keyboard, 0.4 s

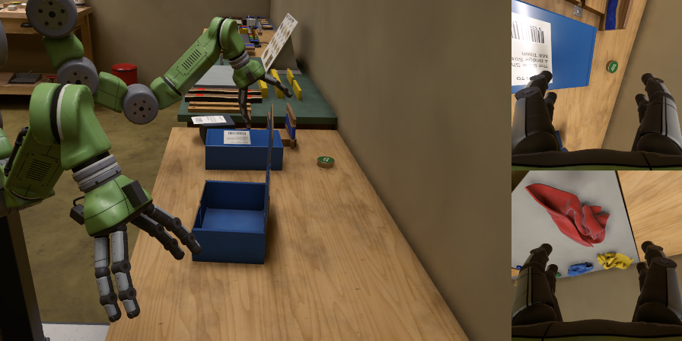R -122 410 524, 48 85 -22, 42 0 91, 126, tips 18 -74 147, 18 74 147, -18 74 147, -18 -74 147. L 48 408 1362, 52 85 12, 82 -53 19, 126, tips 18 74 147, 18 -74 146, -18 -74 146, -18 74 147. Base. Camera 603, 2 42 91, 100 -4 0

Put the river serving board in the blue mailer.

R> r1 w2 L> f1 w2 B 27 96 -5.3
